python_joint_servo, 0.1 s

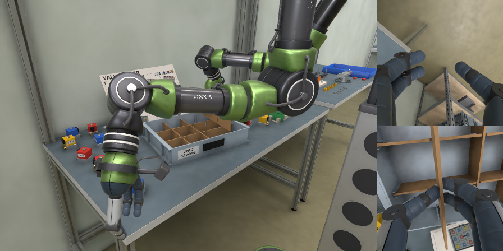R joints -23 17 74 -27 -108 -59, 524 -67 123, 4 14 -99, 21 97 14, 0, tips 0 -7 145, 12 8 146, -12 8 147. L joints 65 -9 108 -36 -81 -115, 172 567 151, 0 0 -100, -64 76 0, 40, tips 0 29 145, 12 -28 146, -12 -28 146. Torso joints 816. Base. Camera -169 730 512, 66 -63 -41, -69 -72 1
right.servo_j([-0.403, 0.291, 1.289, -0.475, -1.877, -1.026])
right.gripper.move(0.000)
right.move_thumb(0.000, -0.007, 0.145)
right.move_index(0.012, 0.008, 0.146)
right.move_middle(-0.012, 0.008, 0.147)
left.servo_j([1.135, -0.162, 1.881, -0.631, -1.414, -2.001])
left.gripper.move(0.040)
left.move_thumb(0.000, 0.029, 0.145)
left.move_index(0.012, -0.028, 0.146)
left.move_middle(-0.012, -0.028, 0.146)
torso.move(0.816)
base.move(0.000, 0.000, 0.000)

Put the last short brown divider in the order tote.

right.servo_j([-0.405, 0.287, 1.278, -0.471, -1.862, -1.017])
right.move_thumb(0.000, 0.016, 0.131)
right.move_index(0.012, -0.013, 0.135)
right.move_middle(-0.012, -0.014, 0.135)
left.move_index(0.012, -0.028, 0.147)
left.move_middle(-0.012, -0.028, 0.147)
